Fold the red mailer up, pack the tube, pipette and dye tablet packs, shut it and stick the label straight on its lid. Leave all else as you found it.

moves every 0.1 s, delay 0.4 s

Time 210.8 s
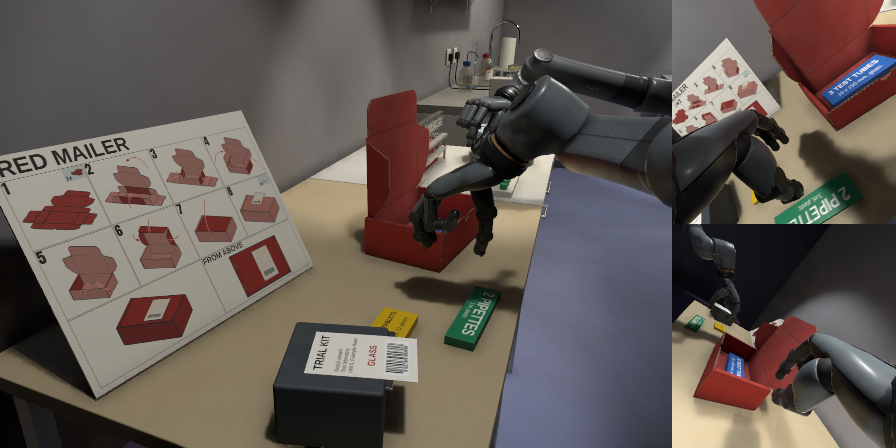C521 R574561531454583468432444453004t517532623i525561625m506544575r487540567e693540531 L544574424500600499587499451058t517491624i527416625m506416624r487460567e575517321

L510503494500501500500e509507493
L511503498500502500500e519539494
L506503492500500500500e533560494
L501503488500498500500e529543495
R500499498 L499501492
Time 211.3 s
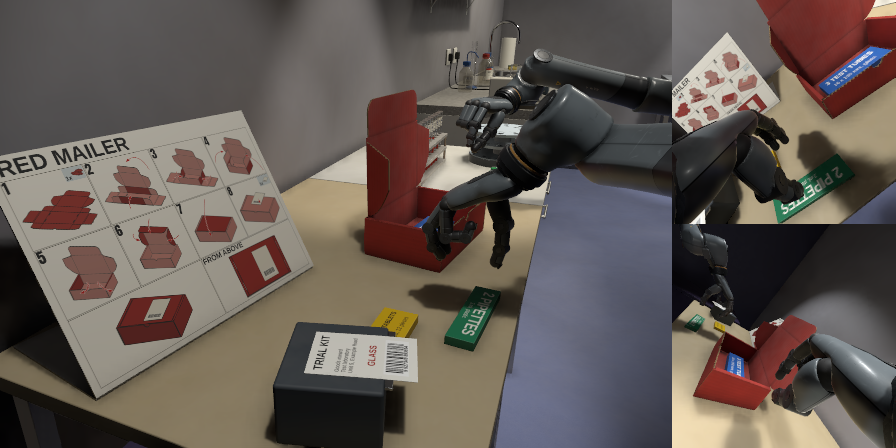C521 R574561532454583468432444453004t517532623i525561625m506544575r487540567e694539531 L547576419500600499587499451059t517491624i527416625m506415625r487460567e579516316

hold
hold
R500501502
hold
L500500501
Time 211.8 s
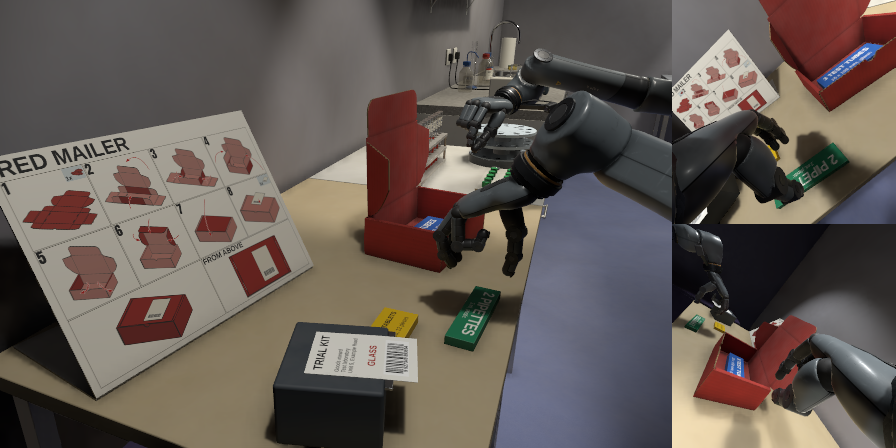C521 R574561531454583468432444453004t517532623i525561625m506544575r487540567e694539531 L550577415501600499587499451059t517491624i527416625m506415625r487460567e589532314

L500500501
hold
R500500500
hold
Lm500501500
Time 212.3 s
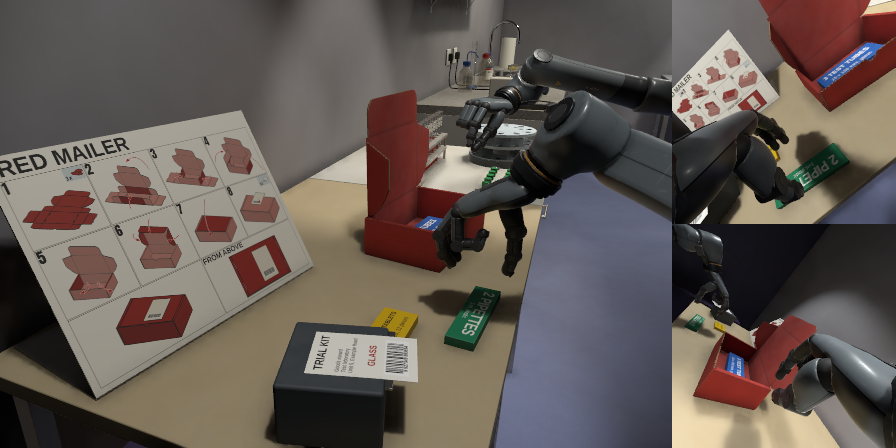C521 R574561532454583468432444453004t517532623i525561625m506544575r487540567e693539531 L549577416500600499587499451059t517491624i527416625m506415625r487460567e588532315

L500512498500499500500i500501500
L499530496500498500500t500494500i500503500m500503500r500500499
L498541495500498500500t500498500i500502500m500502500r500501500
L499541496t500496500i500502500m500503500r500501500
L500532498t500492499i500505500m500506499r500500497
L500519499t500499500i500501500m500501500r500499500
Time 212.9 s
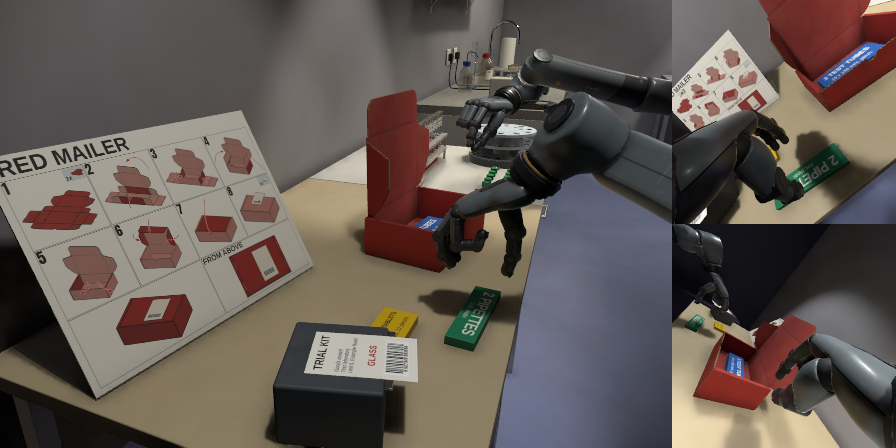C521 R574561532454583468432444453004t517532623i525561625m506544575r487540567e694539531 L549581416501600499588499452058t517491624i527416625m506416625r487460567e590535315

L500510500t500502500i500499500m500499500
L500506500r500500502
L501506499t500504500i500496500
Lm500499500
Lt500505500i500496500
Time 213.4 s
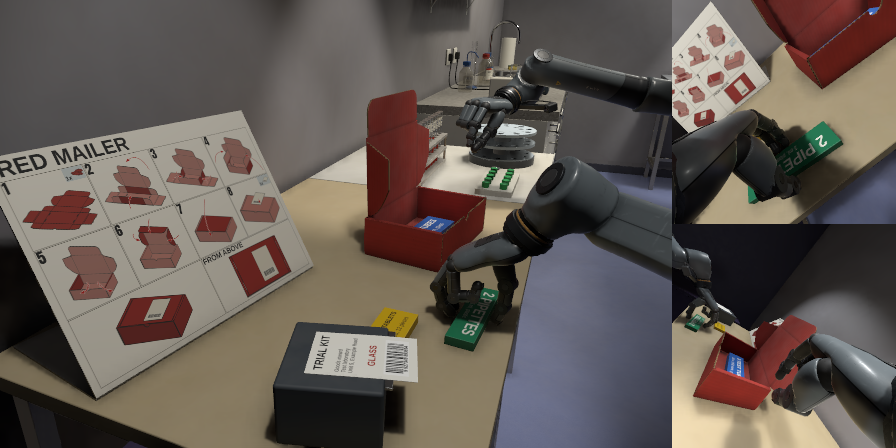C521 R574561532454583468432444453004t517532623i525561625m506544575r487540567e694539531 L549596414500600499588500453047t517484624i526422625m506420624r487460565e594540315

Lt500506500
Lt500503500i500498500
L500504499t500499500i500500501
L500501499t501491500i500504500m500504500r500500499
L500500499t501483498i499508500m500508499r500500497
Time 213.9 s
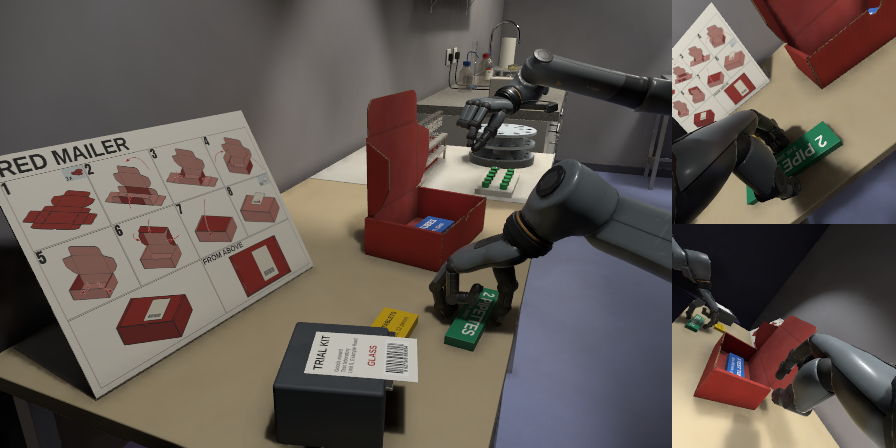C521 R574561532454583468432444453004t517532623i525561625m506544575r487540567e693539531 L549596415500600499588500453050t517485623i527420624m506419624r487460567e594540315

L500500499t501480497i499511499m500510498
Lt501483496i499511498m500510498r500500497
Lt501485497i499511498m500510498r500500497
Lr500500497
Lt501484496r500500497
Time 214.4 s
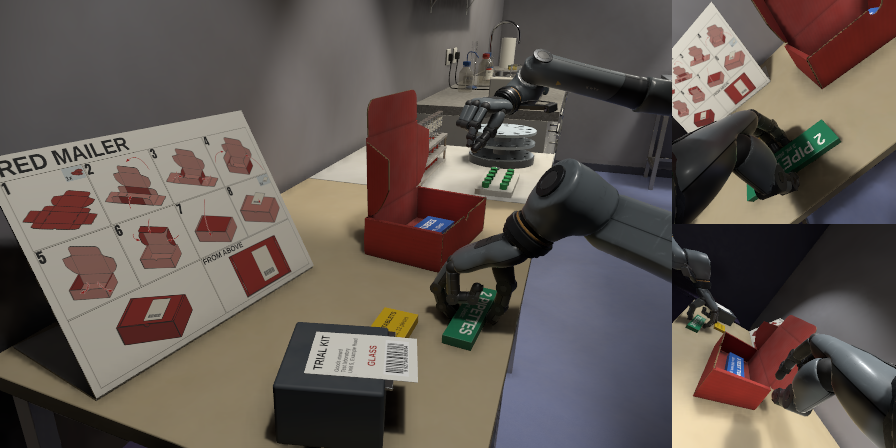C521 R574561532454583468432444453004t517532623i525561625m506544575r487540567e694540531 L549596414500600499588500453036t517476623i526423625m506423624r487460564e594540315

L500485501r500500497
L499462502t502483496e488483498
L494451510r500499498
L485454521499502500500
L476464532500503500500
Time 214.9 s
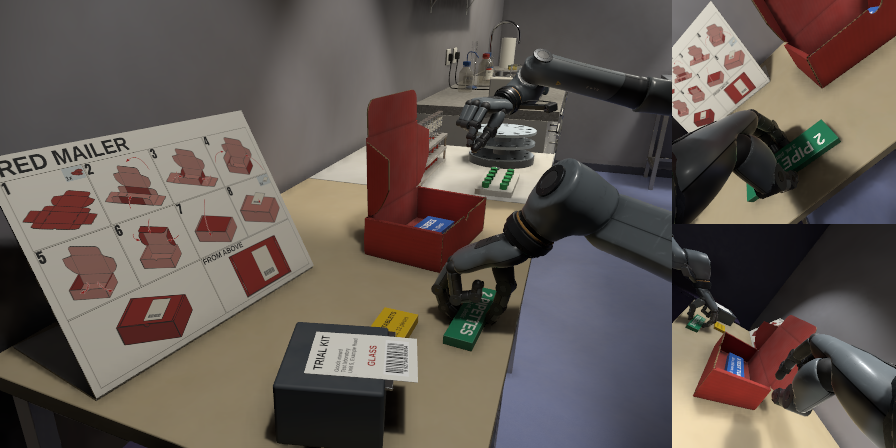C521 R574561532454583468432444453004t517532623i525561625m506544575r487540567e694539531 L549594414500600499588499453034t517476623i526425624m506425624r487460560e594539315

L469475540500503499500r500499499
L473483546
L482487550500502500500
L498492552501503501500
L513497552501503501500e484508546
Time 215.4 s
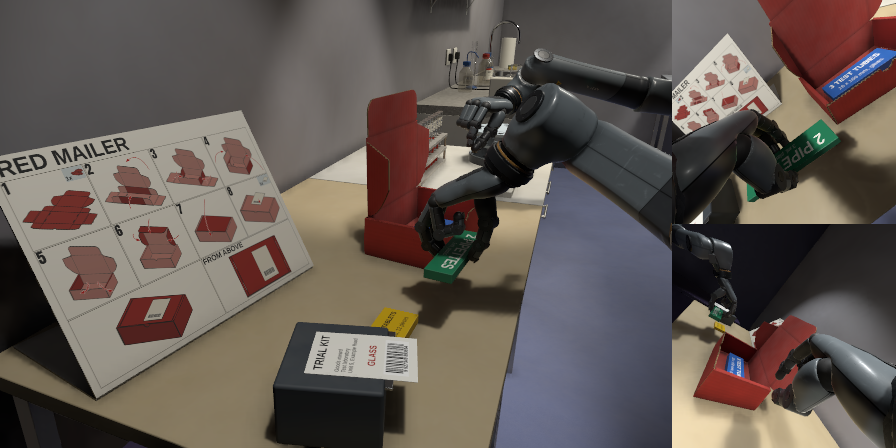C521 R574561532454583468432444453004t517532623i525561625m506544575r487540567e694539531 L539574427501600499587499451034t517476623i526425624m506425624r487459558e579537326

L523502550500502501500e488508545
L527504549500502500500e492508546
L521505551e495506548
L510506554
L497508554
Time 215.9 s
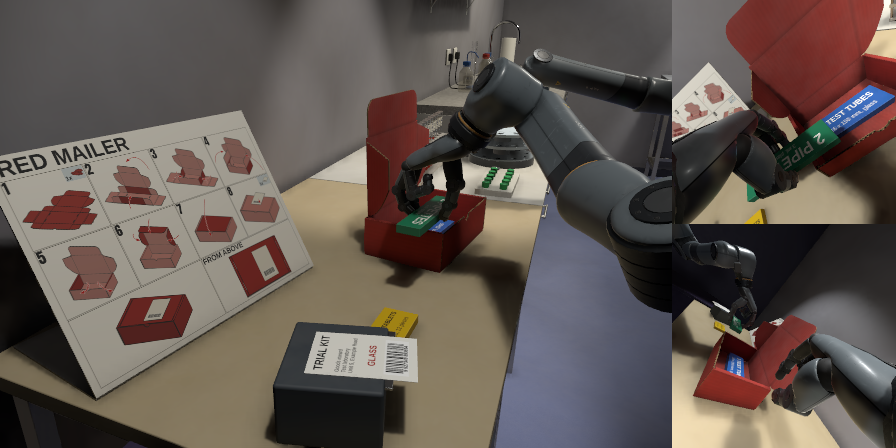C521 R574561532454583468432444453004t517532623i525561625m506544575r487540567e694539531 L540570454501600498585498447034t517476623i526425624m506425624r487458557e567542353

L486509552
L485506537
L492503517
R500499498 L497500502
hold
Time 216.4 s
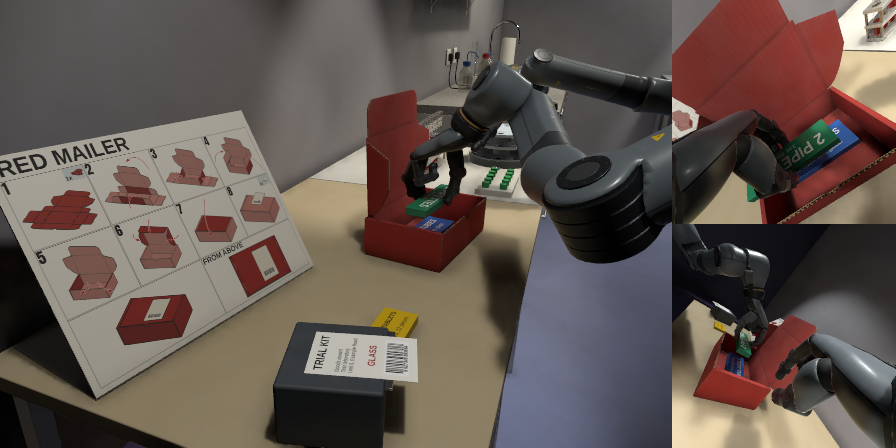C521 R574561532454583468432444453004t517532623i525561625m506544575r487540567e694539531 L543574483501600497584498446034t517476623i526425624m506425624r487458557e566542380

hold
hold
hold
L500500500
L501504500
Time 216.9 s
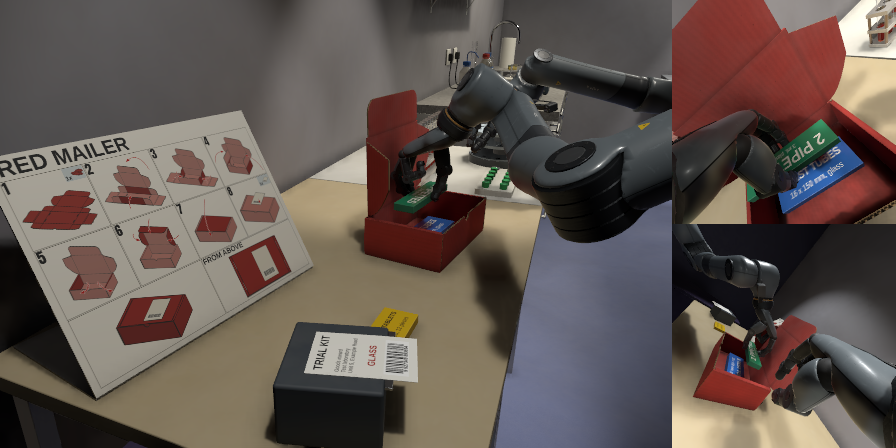C521 R574561531454583468432444453004t517532623i525561625m506544575r487540567e694539531 L541574487501600498584499446034t517476623i526425624m506425624r487458557e566541384

L501518501
L501531503
L501532503e505508500
L501524502e503505499
L500515500
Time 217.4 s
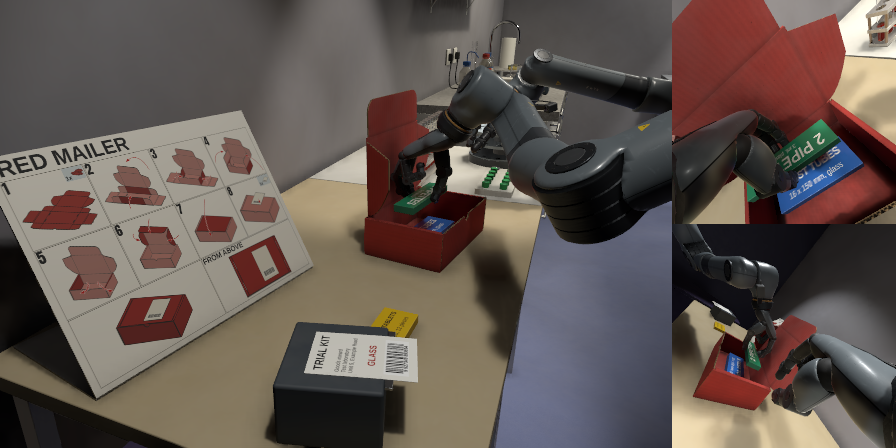C521 R574561531454583468432444453004t517532623i525561625m506544575r487540567e693539531 L541578487501600498584499446034t517476623i526425624m506425624r487458557e567543384

L501509500
L500507500
L500506500t502488497i500506499m500506499
Lt501496500i500502500m500502500
L500501499t500501500i500499500m500499500
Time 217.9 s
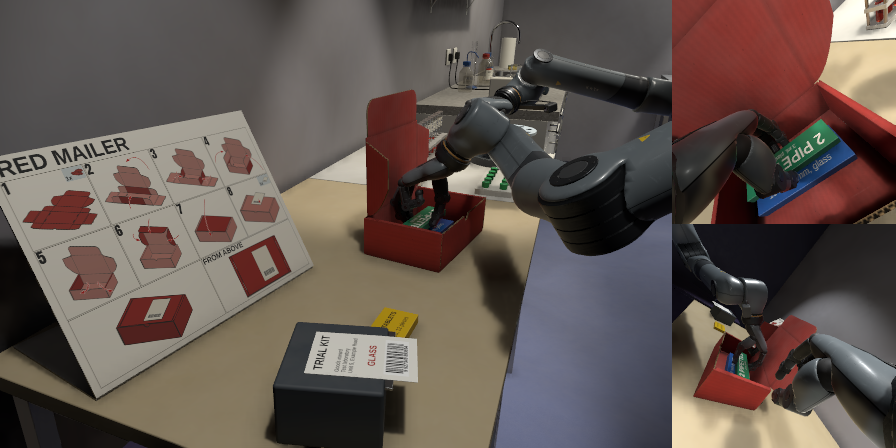C521 R574561532454583468432444453004t517532623i525561625m506544575r487540567e693540531 L542589488501600498584499446034t517476623i526425624m506425624r487458557e569546384

Lt500501500i500499500m500499500
Lt500502500i500498500m500498500
L500501500t500502500i500498500m500498500
R500500500 Lt500508500i501494500m500494500r500501502
Lt500510500m500493500r500501505
Lt500511500i500498500m500492500r500501505
Li500501500m500494500r500501506
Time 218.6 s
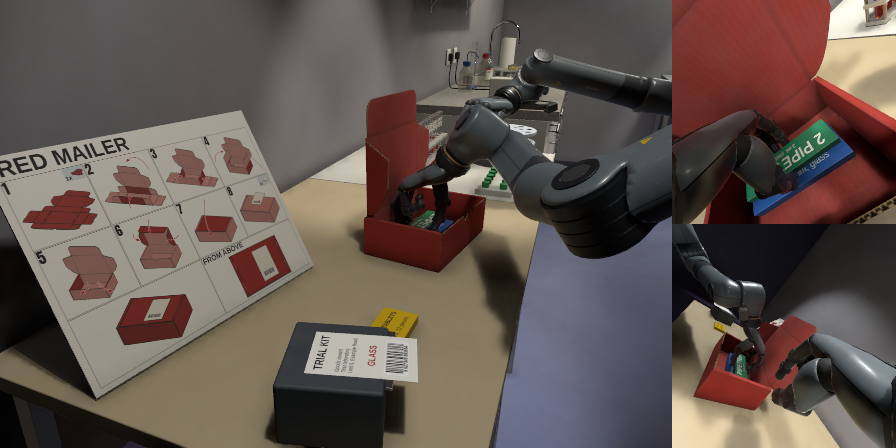C521 R574561532454583468432444453004t517532623i525561625m506544575r487540567e693540531 L542591488501600498584499445039t517478623i526423624m506423624r487458557e569546384

L500498500t500502500i500501500m500495500r500501505
L500491500t500499500
L500481499m500498500r500500502
L504465496m500499500
L509455489t500500501i500499500m500502500
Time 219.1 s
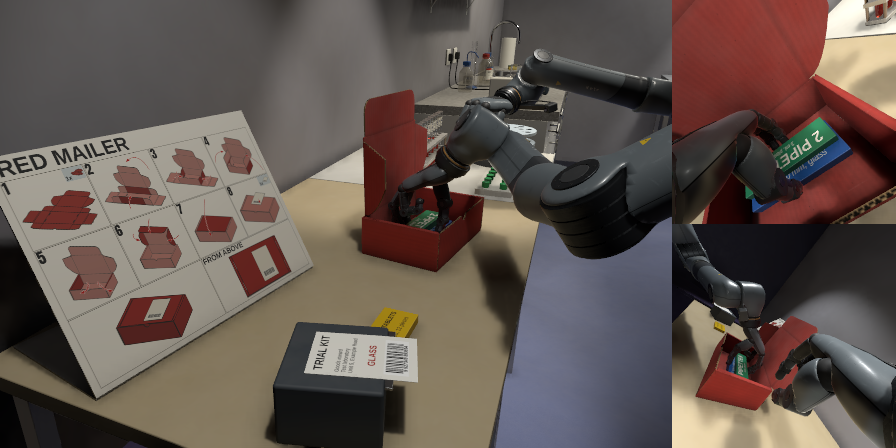C521 R574561532454583468432444453004t517532623i525561625m506544575r487540567e694540531 L542591488501600498584499446056t517490623i527419624m506415624r487460565e569546384

L515461473t500501500m500505500e492494478
L516474458t500502500i500497500m500503500e495499463
L507486449e499502454
L494493446t500504500i500496500m500498500e502501450
L481497447499498500500t500503500e504498451
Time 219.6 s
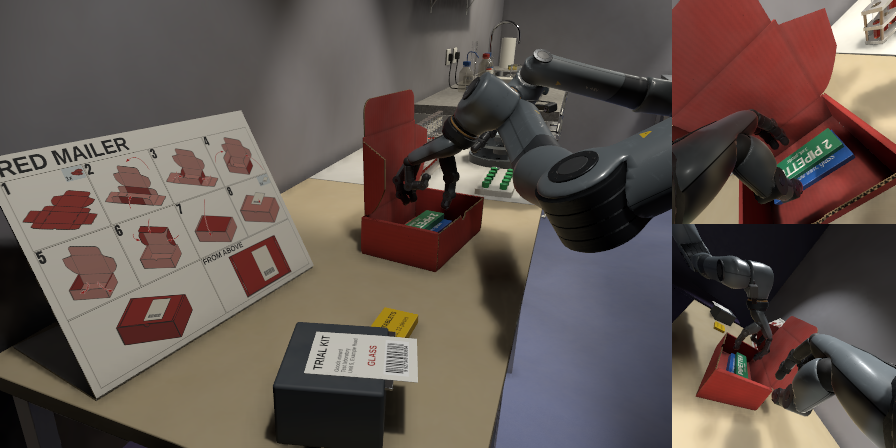C521 R574561532454583468432444453004t517532623i525561625m506544575r487540567e694540531 L545574483500600499584499446055t517489624i527418624m506415624r487460566e566543379

L474498451499496500500t500503500m500497500e505494455
L471499452499495499500t500503500i500497500m500497500e506491457
L470499452500496500500
L470501451500496500500t500503500i500497500m500497500
L473503450499496500500i500498500
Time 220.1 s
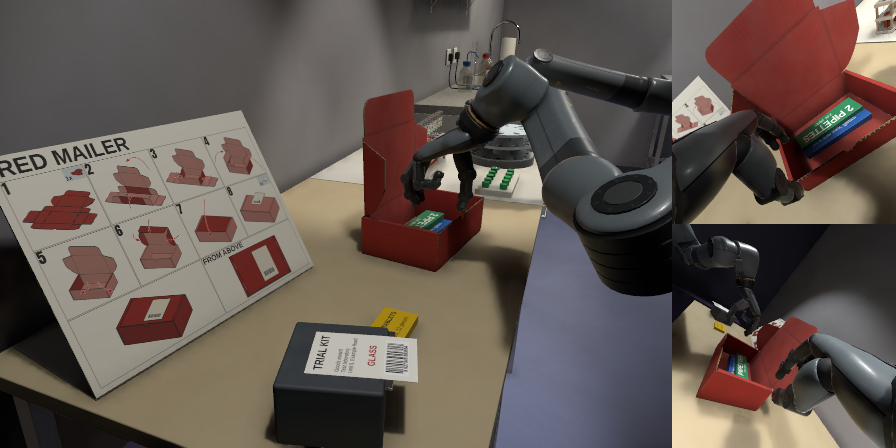C521 R574561532454583468432444453004t517532623i525561625m506544575r487540567e693539531 L540569455500600499586499448061t517492623i527414624m506414624r487460566e567542354

L476507449499495500500t500503500i500497500m500497500
L480511449500495500500
L483514448500496500500e522484462
L485514452500497500500e520482467
L490510466
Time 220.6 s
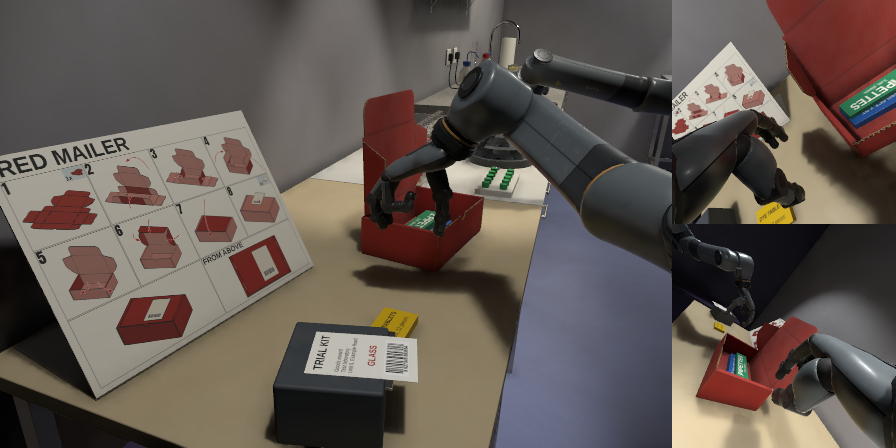C521 R574561532454583468432444453004t517532623i525561625m506544575r487540567e694539531 L525571429501600499589499455069t517496623i527410625m506410624r487460566e574537332

L495505482
L498502494
hold
hold
hold
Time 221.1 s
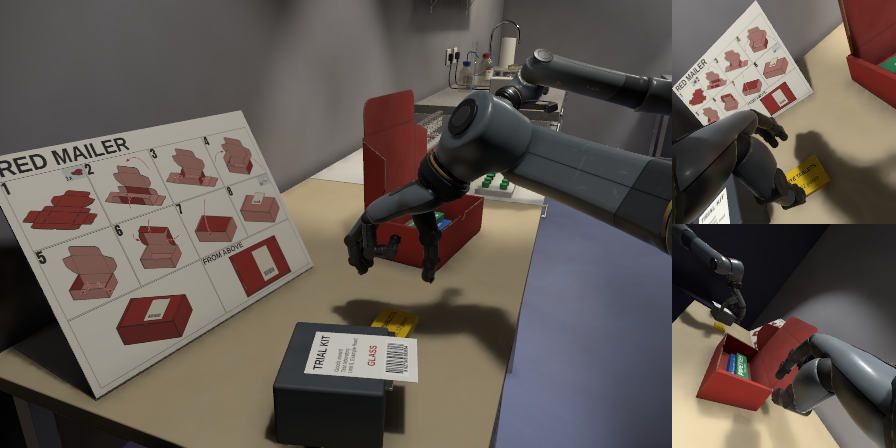C521 R574561531454583468432444453004t517532623i525561625m506544575r487540567e693540531 L519577408501600499591499459072t517497623i528409625m506409624r487460566e583530318

L499519496t500498500i500501500m500501500
L498537493500501500500t500494500i500503500m500503500r500500499
L498542494t500498500i500502500m500502500r500500501
R500500500 L499537496500501501500t500496500i500503500m500502500r500499500
L500526498t500501500i500501500r500500501
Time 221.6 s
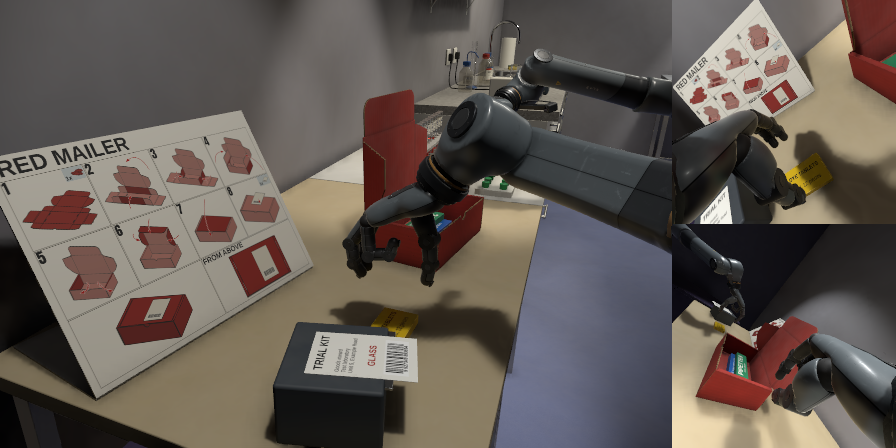C521 R574561532454583468432444453004t517532623i525561625m506544575r487540567e694539531 L518580407501600499591499459071t517497623i528409625m506409624r487460566e584531318

L501516499
L500507500
L500504500
hold
hold
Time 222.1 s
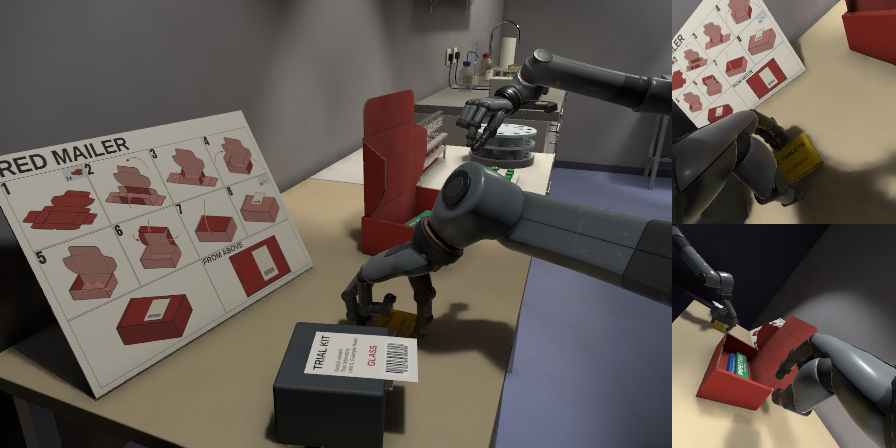C521 R574561532454583468432444453004t517532623i525561625m506544575r487540567e694539531 L518596405500600499591499458065t517494624i527412625m506412624r487460567e588538319

L500501500t500499500i500501500m500501500
L500500500t500491500i500505500m500504500r500500498
Lt501483499i499509500m500508499r500500497
Lt501479498i499511500m500510499
Lt501481498i499511500m500511499r500500497
L500496500t501484497i499512499m500511499r500500497
L501477501t501484497i499513498r500500497
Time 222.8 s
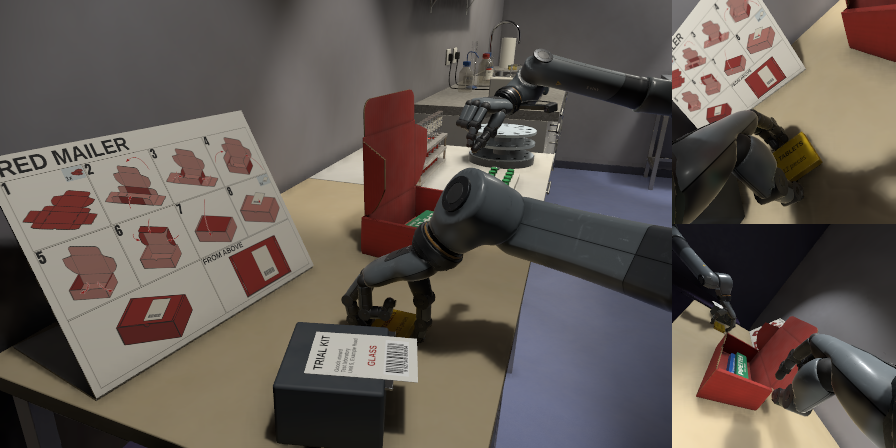C521 R574561532454583468432444453004t517532623i525561625m506544575r487540567e694540531 L518597406500600499591499458054t517487623i527416624m506416624r487460565e588538319

L501456505t501482496m500511498r500500497e490479496
L504450517500502500500t501481497i499511499m500510498r500500497
L507456531500503499500i499510499
L509468543500504499500r500499498
L511478550500504500500
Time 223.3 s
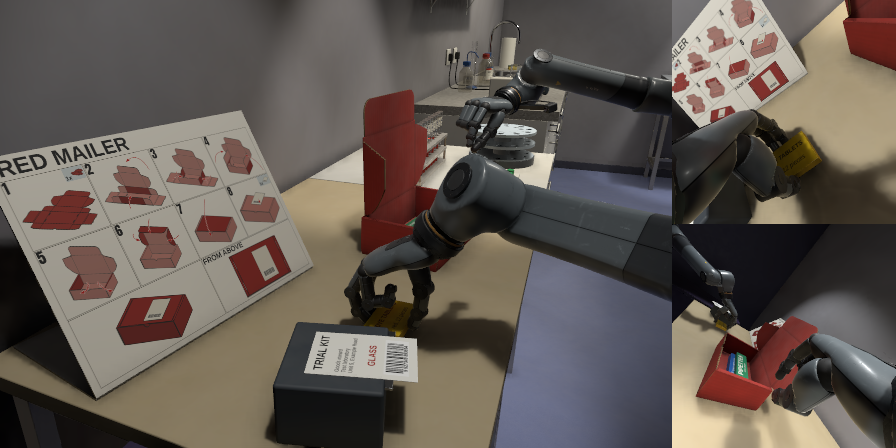C521 R574561532454583468432444453004t517532623i525561625m506544575r487540567e694539531 L518587406500600499591500458046t517484623i526421624m506421624r487460561e586534317

L515485552500504500500
L519489552500504500500t503481496r500499498
L524494551500504500500
L527499549500504500500e486510539
L529501548500504500500e489509539
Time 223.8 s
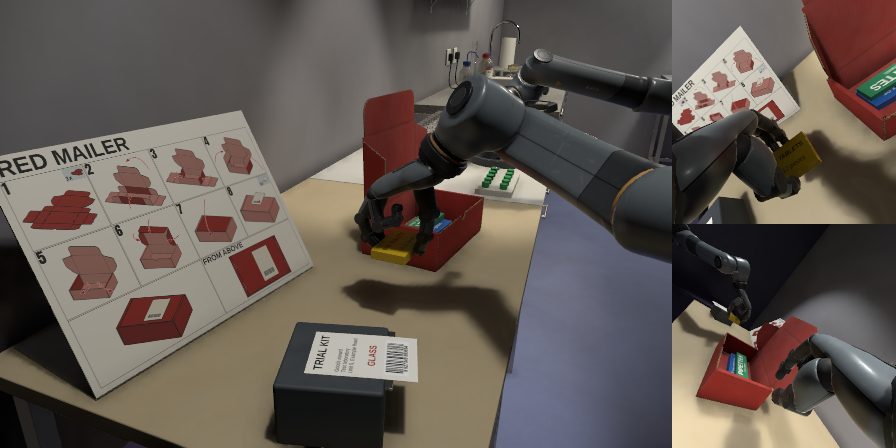C521 R574561532454583468431444453004t517532623i525561625m506544575r487540567e694539531 L523571429500600499588499452046t516484623i526421625m506421624r487459558e574536332

L530503548500504500500e492509541
L528504549e494508544
L523505550501501499500e495505547
L511506552
L499507552
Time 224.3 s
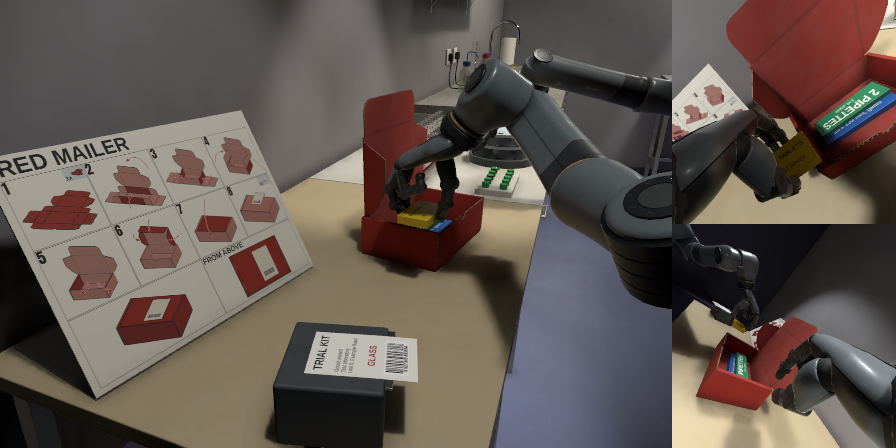C521 R574561532454583468432444453004t517532623i525561625m506544575r487540567e694539531 L538570455500600498584499446046t517484623i526421625m506421624r487458556e567542354

L491507547
L488505536
L491503519
hold
hold
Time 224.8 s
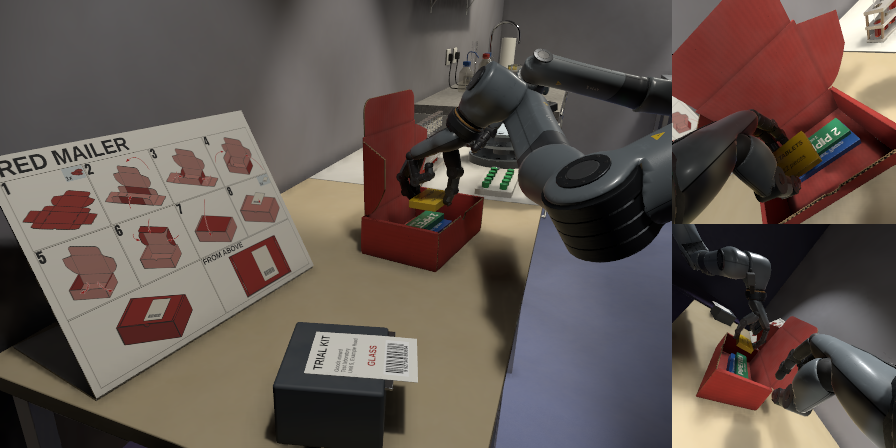C521 R574561532454583468432444453004t517532623i525561625m506544575r487540567e694539531 L542574483501600498583498445046t517484623i526421625m506421624r487458556e566542380

hold
L500500500
hold
L502508501
L505523501
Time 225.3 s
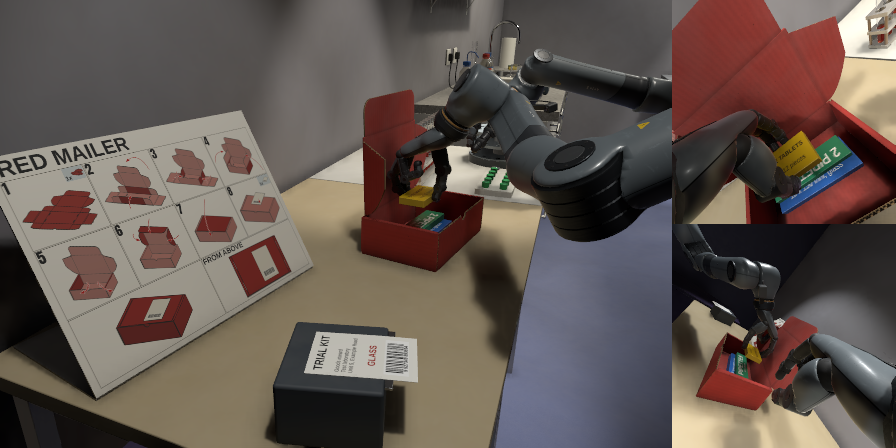C521 R574561532454583468432444453004t517532623i525561625m506544575r487540567e694539531 L540575487501600499583499445046t517484623i526421625m506421624r487458556e566541384

L507529501
L505522500
L502512500
L500508500t501481497r500499500
L500507500
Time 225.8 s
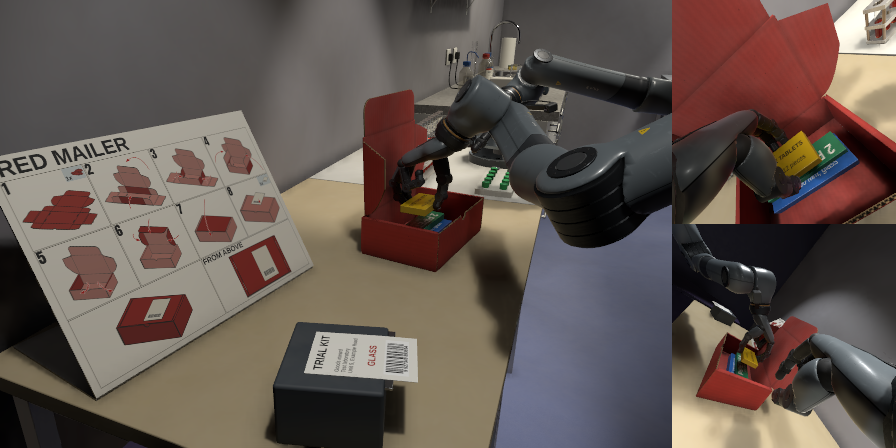C521 R574561532454583468432444453004t517532623i525561625m506544575r487540567e694540531 L542582488501600499583498445046t517484623i526421625m506421624r487458556e568544384

L500506500
L500504499t501490499i500505500m500505499
L500503499t501500500i500499500m500500501r500501500
Lt500501500m500499500
Lt500501500i500498500m500498500
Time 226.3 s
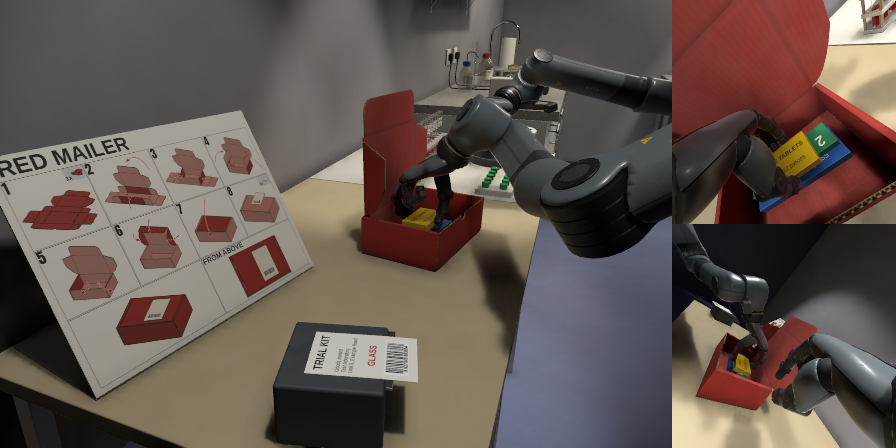C521 R574561532454583468432444453004t517532623i525561625m506544575r487540567e694539531 L542587488501600499583499445046t517484623i526421625m506421624r486457556e569546384

Lt500501500i500498500m500498500
Lt500502500i500497500m500497500
Lt500509500i501493500m500493500r500501504
Lt500507500i500495500m500495500r500502506
Lr500502506
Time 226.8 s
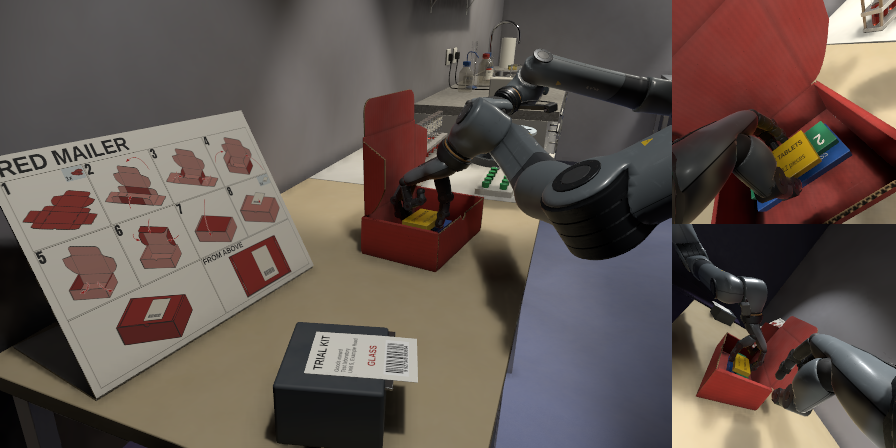C521 R574561532454583468432444453004t517532623i525561625m506544575r487540567e694540531 L542588488501600499583499445051t517486623i527419625m506419624r487458556e569546384

Lr500501506
L500495500t500501500i500499500m500499500e497495500
L500488500t500501500r500499503
L501483500
L504483499
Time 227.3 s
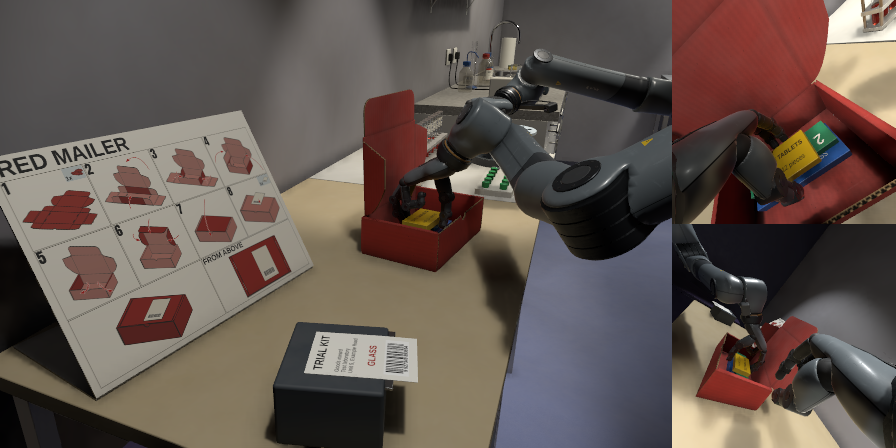C521 R574561532454583468432444453004t517532623i525561625m506544575r487540567e694539531 L542588488501600499583499445064t517493624i527413625m506413624r487460563e569546384

L506483499t500502500i500498500m500498500r500500501
L506484499
L506484498499506500500t500503500i500497500m500497500
L506485497499516501500
R492501507497502504500t500505500i500495500 L506486495499525501500i500499500
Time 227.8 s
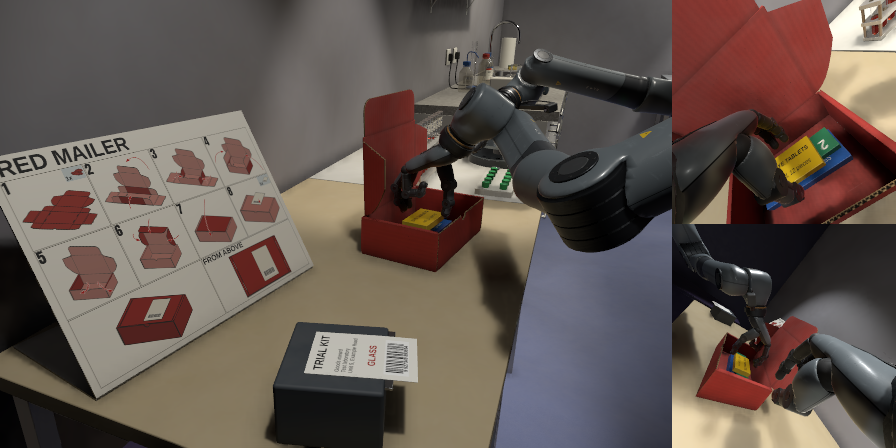C521 R574561532454583468432444453004t517532623i525561625m506544575r487540567e694539531 L544580488501600499583499445066t517494624i527412625m506412624r487459566e568544384

R479504520494504510500 L507487493499531500500
R470507529491504514500t500505500i500495500 L507489492499534499500e488485478
R468509529491504515500t500504500i500495500 L506492491499535499500
R476507522493504511500t500504500i500495500 L505495489499535500500
R490502510t500504500i500494500 L505497487499535500500
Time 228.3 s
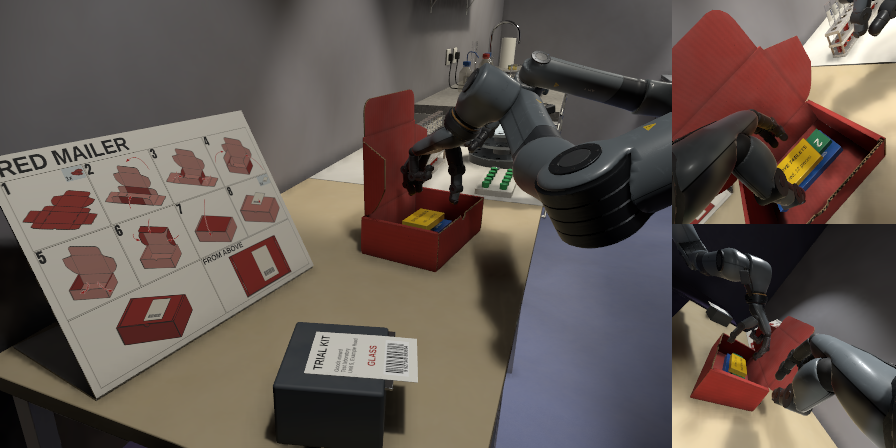C521 R570561536448578466434437458000t517535624i524558625m506544575r487540567e689544530 L547572486499600497560498420072t517497624i528409625m506409624r487460567e564540378

R499500502500501501500t500501499i500497499 L505501486499535500500
R501499499t501509497i499490496m500500499r500500499 L502505487499534500500
Rt502520492i498479490m500500497r500500497 L498509489499534500500
Rt503523490i498477488 L496512491499535499500
Rt503514495i499486494m500500497r500500497 L497517493499528499500
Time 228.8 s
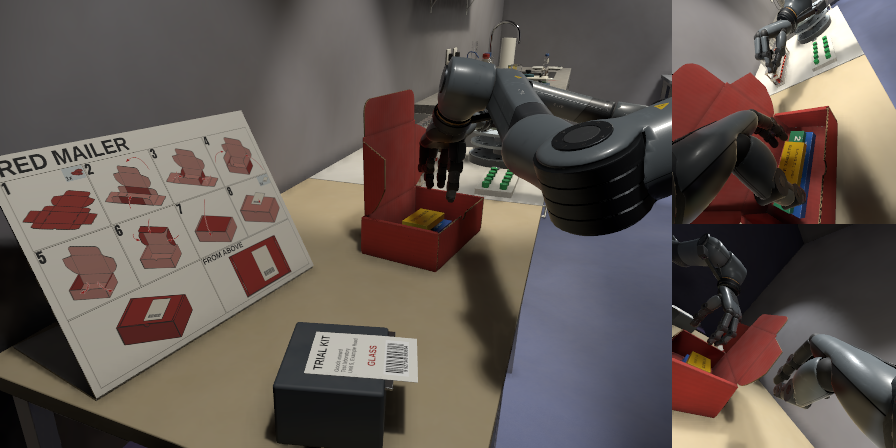C521 R560564544435565461443424467000t517540624i524552625m506544575r487540567e677551526 L550571480497600496499496400072t517497624i528409625m506409624r487460567e560532369

Rt503505498i500495498m500500497r500500497 L499524496499516500500
Rt502500500i500499500m500500497r500500497 L500530497499507500500
Ri500499499m500500497r500500497 L501533499
Rt501501499m500500497r500501498 L500533499
R500500500m500500499 L499528499
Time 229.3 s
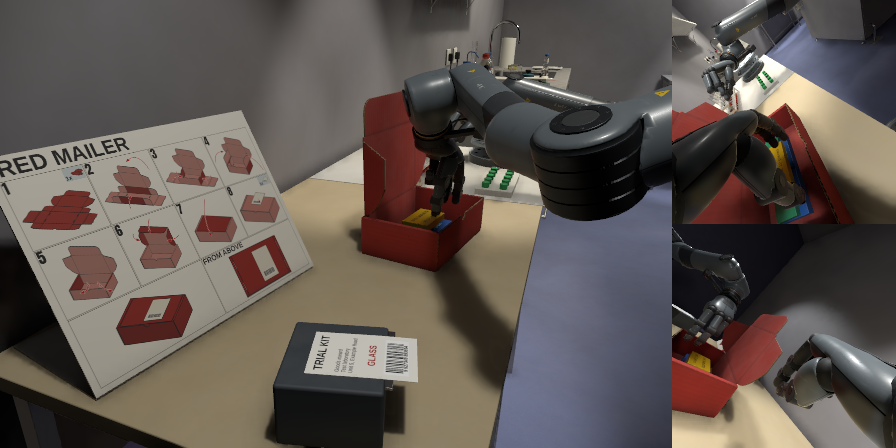C521 R560564544435565461443424467000t515542622i524550624m506544571r487541563e677551526 L549579475495600496450494414072t517497624i528409625m506409624r487460567e559531371

Rr500501500 L500519499
Ri500498500m500500501r500500501 L500508500
L500502500
L500500500
Ri500498499
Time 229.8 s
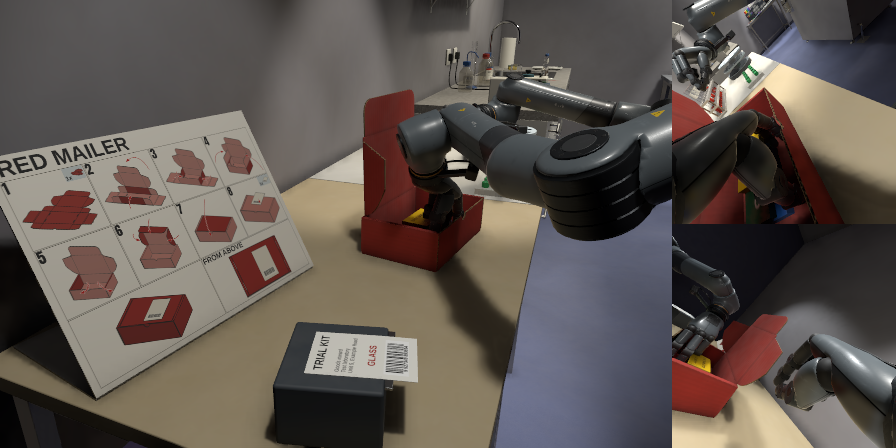C521 R560564544435565461443424467000t515540622i524551624m506544568r487541560e677551526 L549594475495600496448494415072t517497624i528409625m506409624r487460567e562537373

hold
R491500498 L500503500
R475502495 L500507500
R464503490e471498500 L500510501
R461503483e472498499 L499510500
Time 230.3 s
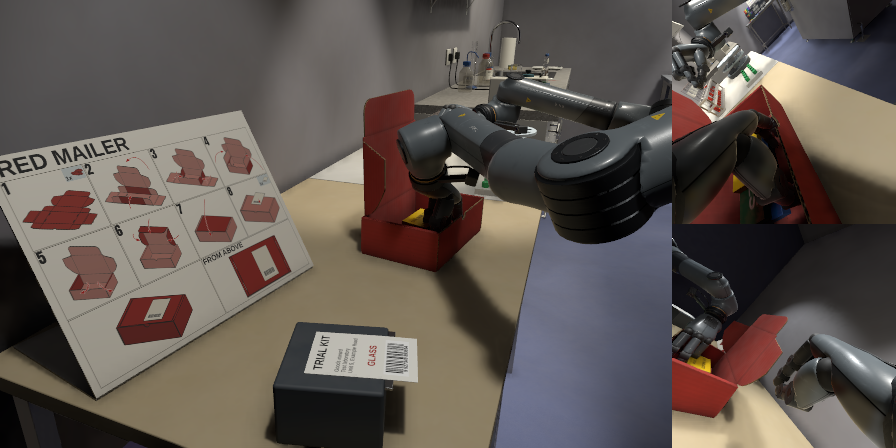C521 R560564544435565461443424467000t515540622i524550625m506544568r487541561e677551526 L549595475495600496448494415072t517497624i528409625m506409624r487460567e562537373

R469503482t501503500 L498511500
R480503483
R495503486 Li500499500
R510501488 Li500498500
R519501489
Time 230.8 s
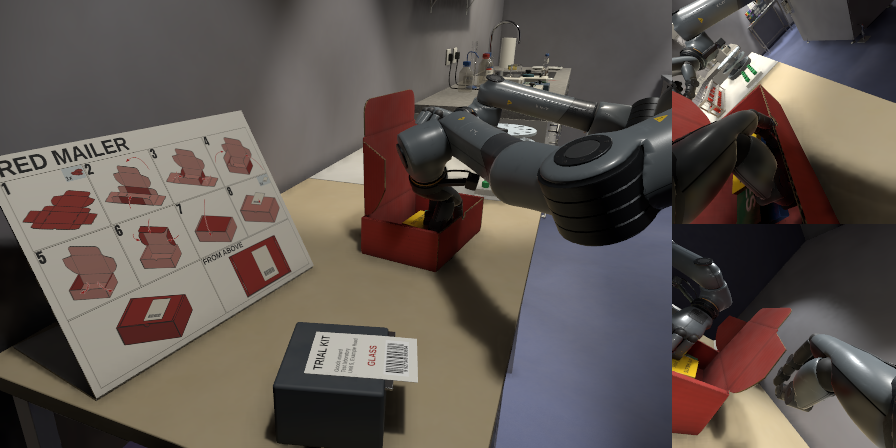C521 R544565537435565461444424467000t515540622i524551624m506544568r487541561e664550526 L549596475496600498447496415071t517497624i528410625m506409624r487460567e563538373

R520502488 L499510499
R517504488t501502499i500497499 Lm500499501
R513504488e519502498 Li500497500
R509503487e515501498
R506502485e511502498 Li500496500
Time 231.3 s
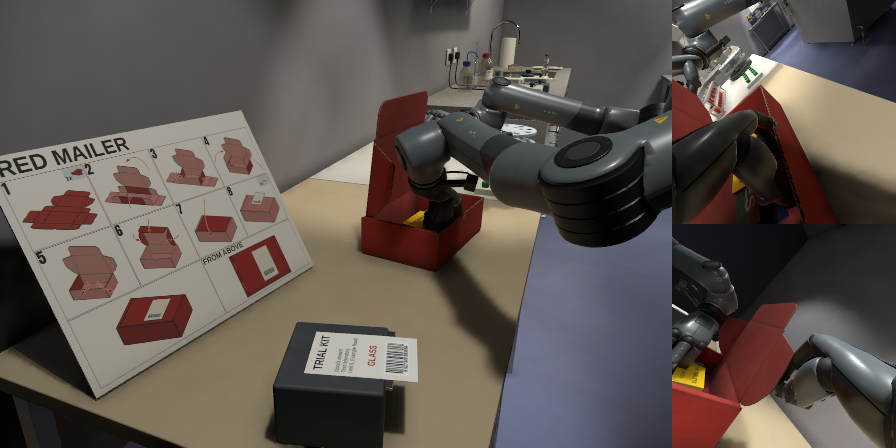C521 R549565530435566462443424467000t515541623i524551625m506544568r487541561e673553524 L549596475497600498447497415071t517497624i527410624m506410624r487460567e563538373

R502500483e508502498 Lm500498501
R498498482e505501499
R495498481i500499500e501501499 L498511499i500495500
R492499480e498501499
R489500481e495501500 Lm500497501
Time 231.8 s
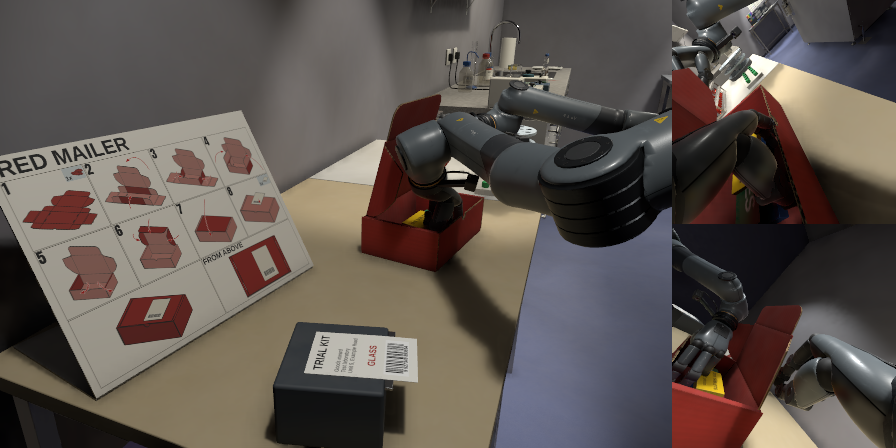C521 R554566523435565462443424467000t515540623i524549624m506544568r487541561e680554523 L549596475496600498447497415070t517497624i527411625m506410624r487460567e563538373

R487500483e493501500 Li500495500
R486501486e491501500
R486501489t501502499e490501500
R489502493e492500500 Li501495500
Ri500500499
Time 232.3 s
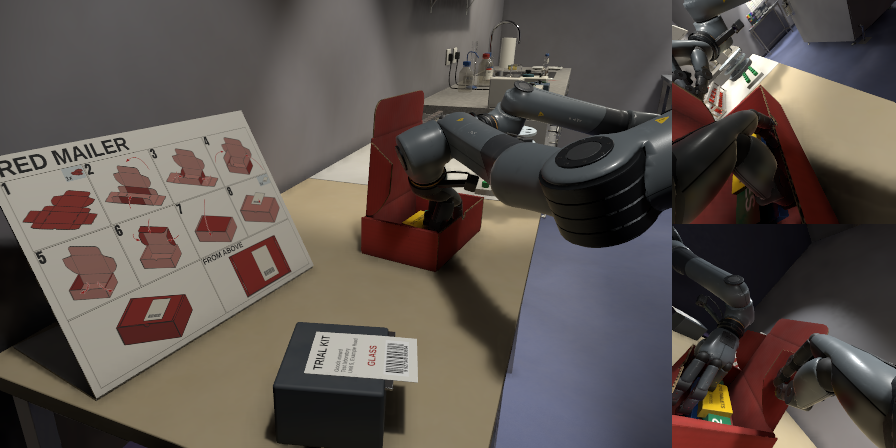C521 R551565512435565461443424467000t515540623i524549624m506544568r487541561e680555523 L549596475496600499447497415071t517497624i528410625m506409625r487460567e563538373

R502502506
R511501516
R515502525i500499500 Lm500499500
R514504530i500499500 L500511500497499502500
R510505532
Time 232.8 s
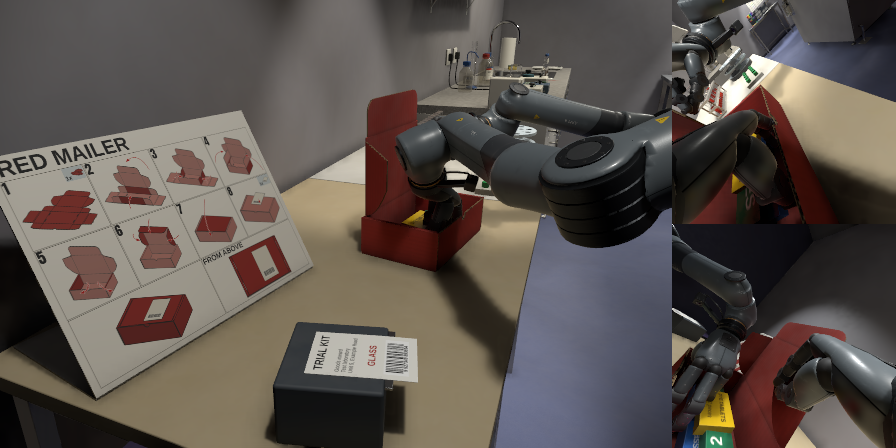C521 R548565509435565461444424467000t515540622i524550624m506544568r487541561e677555523 L549596475496600499447497415072t517497624i528409625m506408625r487460567e563538373

R505503532 Li501495499
R501501525 Lm500500501
Lm500501500
hold
Rt501503500
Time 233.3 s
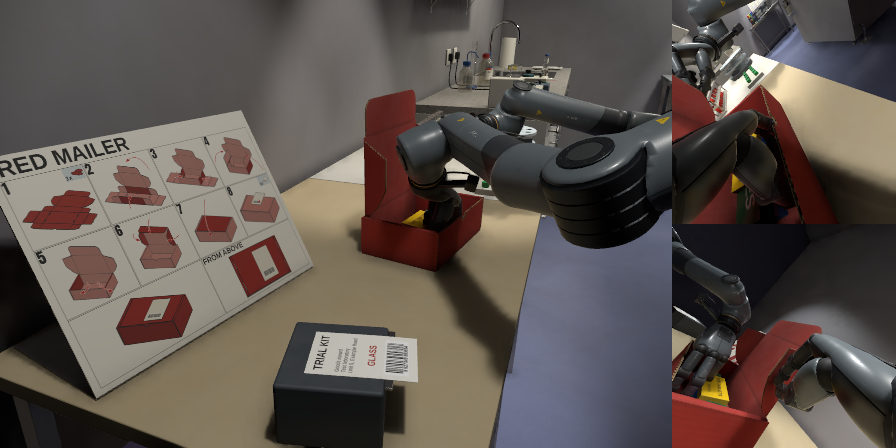C521 R555565524435565461444424467000t515540622i524551624m506544568r487541561e680555522 L549596475496600499448497415072t517497624i528409625m506408625r487460567e563538373

R499501502
R504496502t501502500m500500501r500500501e507496503
R515487501t501498500i500502500m500500503r500499503e518493505
R522480500501501498500t501493501i501508501m500500505r500499505e527487507
R522476498502503494500t501492501i501509501m500500505r500499505
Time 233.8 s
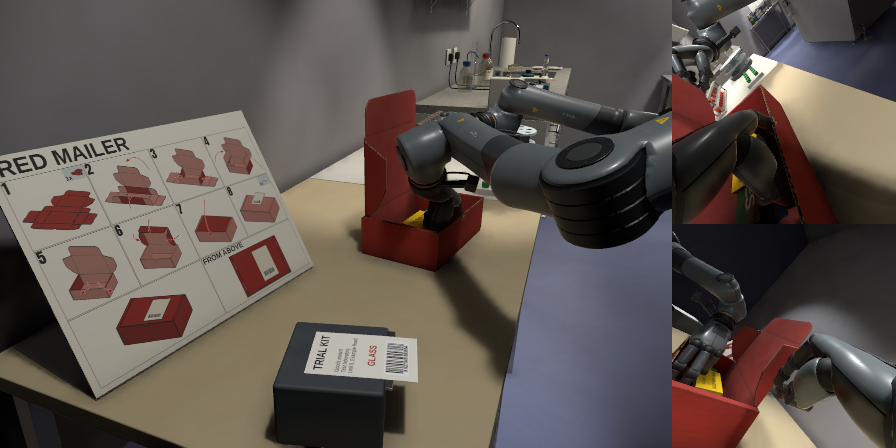C521 R555565526435565461443424467000t515540623i524551624m506544568r487541561e679554523 L549596475496600499448497415072t517497624i528409625m506408624r487460567e563538373

R516475493504507487500m500500504
R509476489507510480500t500495500i500506500
R503477485507512477500t500498500i500502500
R499478483506513478500t500496500i500504500 Lm500501501
R498479482505513479500e489445514
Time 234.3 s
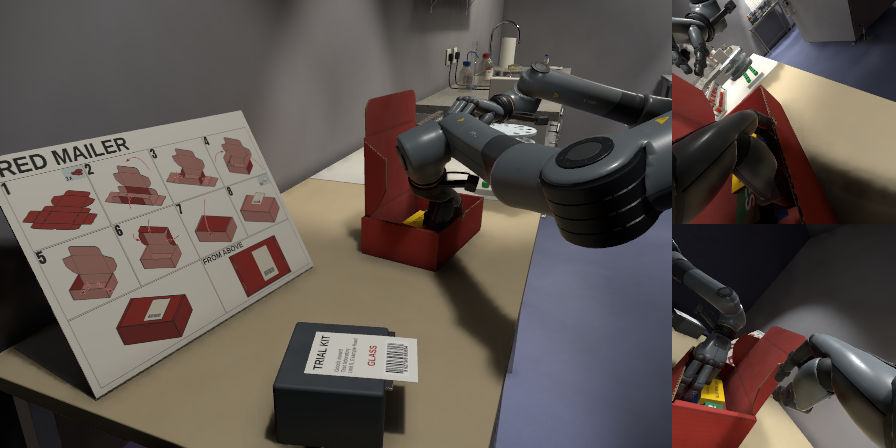C521 R565554525440573468435432468002t516533624i525559625m506544574r487540566e693543529 L549596475496600499448497415072t517497624i528409625m506409624r487460567e563538373

R496478482503514479500t501496500i501504500e481480508
R492476482502516480500t501496500i501504500e470495508
R488474482502518482500e460499508
R485474482501519486500t500495500i500504500
R481476483500518491500
